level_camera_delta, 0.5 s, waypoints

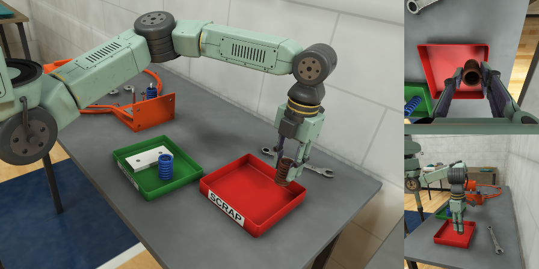R 225 428 556, 0 100 0, 66 0 -75, 36. Base. Camera 536, 4 54 84, 100 -7 0

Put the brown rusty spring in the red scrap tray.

R501552505501499499492 B500500500
